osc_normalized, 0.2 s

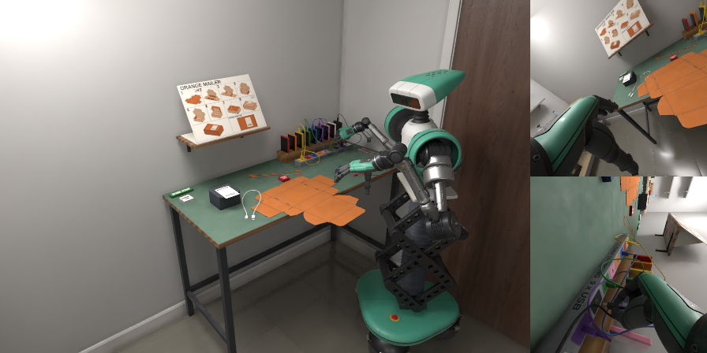R 304 -702 929, 51 -60 -62, 77 64 1, 0, tips 13 38 124, 16 58 125, 7 45 63, -10 43 56, -22 42 51. L 370 341 1129, 24 -13 -96, -84 46 -27, 96, tips 15 12 123, 21 -106 124, 4 -106 125, -13 -107 122, -28 -104 102. Base. Camera 599 1631 1763, 7 -91 -42, -100 -6 -4

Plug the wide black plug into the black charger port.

[0.002, -0.004, -0.004, 0.052, 0.025, -0.041, 1.00, 0.000, 0.000, 0.000, 0.000, 0.000, 0.000, 0.000, 0.000, 0.000, 0.000, 0.000, 0.000, 0.000, 0.000, 0.000, 0.000, 0.000, 0.000, 0.000, 0.000, 0.000, -1.00, 0.000, 0.000, 0.000, 0.000, 0.000, 0.000, 0.000, 0.000, 0.000, 0.000, 0.000, 0.000, 0.000, 0.000, 0.000, 0.000, 0.000, 0.000]
